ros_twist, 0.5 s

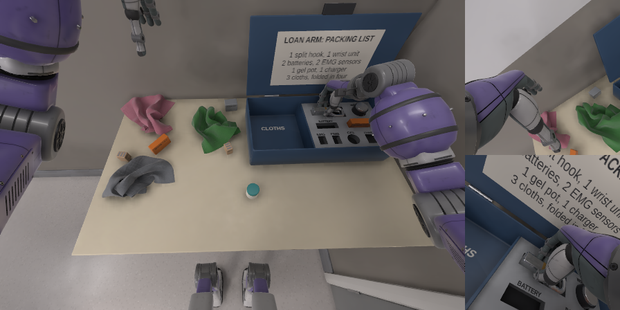R 597 -318 840, 0 0 -100, 100 4 0, 18, tips 16 28 125, 23 62 125, 5 61 125, -10 43 56. L 555 173 1096, 0 0 -100, -100 0 0, 96, tips 15 12 123, 21 -106 124, 4 -106 125, -13 -107 122. Base. Head 0 60. Camera 157 0 1284, 50 0 -87, 0 -100 0

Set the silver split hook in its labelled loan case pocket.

right_twist: {linear: {x: 0.000, y: 0.000, z: -0.001}, angular: {x: 0.00, y: 0.00, z: 0.00}}
right_gripper: {position: 0.022}
right_thumb: {thumb_x: -0.003, thumb_y: -0.055, thumb_z: 0.018}
right_index: {index_x: 0.003, index_y: 0.029, index_z: 0.010}
right_middle: {middle_x: 0.001, middle_y: 0.029, middle_z: 0.013}
right_ring: {ring_x: 0.000, ring_y: 0.000, ring_z: 0.000}
left_twist: {linear: {x: 0.000, y: 0.000, z: 0.000}, angular: {x: 0.00, y: 0.00, z: 0.00}}
left_gripper: {position: 0.096}
left_thumb: {thumb_x: 0.000, thumb_y: 0.000, thumb_z: 0.000}
left_index: {index_x: 0.000, index_y: 0.000, index_z: 0.000}
left_middle: {middle_x: 0.000, middle_y: 0.000, middle_z: 0.000}
left_ring: {ring_x: 0.000, ring_y: 0.000, ring_z: 0.000}
cmd_vel: {linear: {x: 0.000, y: 0.000}, angular: {z: 0.000}}
head: {pan: 0.00, tilt: 0.00}
